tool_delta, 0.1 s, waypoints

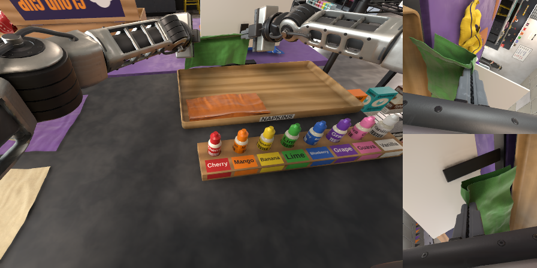R 151 210 649, -38 39 84, 6 92 -39, 2. L -33 221 639, 18 37 91, -5 -92 39, 2. Base. Head -8 48. Camera 366, 0 74 67, 100 0 0

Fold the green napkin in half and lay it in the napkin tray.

R502498504504500499498 L502503507496500501498 E499499
